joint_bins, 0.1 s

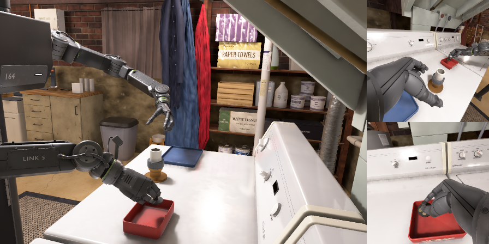R joints 25 34 -46 90 11 -36 96, 594 -132 78, 33 62 -71, 89 -46 0, 2, tips 12 29 104, 13 50 105, 6 38 53, -8 35 47, -18 35 43. L joints 58 64 -81 84 145 -45 -27, 499 228 170, -33 -69 -64, -90 43 0, 78, tips 13 6 104, 17 -85 105, 3 -85 105, -10 -85 102, -23 -83 88. Torso joints 918. Base. Camera 766 -728 424, -16 96 -23, 98 17 3

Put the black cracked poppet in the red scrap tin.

128 128 128 128 128 128 128 0 128 128 128 128 128 128 128 128 128 128 128 128 128 128 128 128 128 128 128 128 128 128 249 128 128 128 128 128 128 128 128 128 128 128 128 128 128 128 128 128 128 128
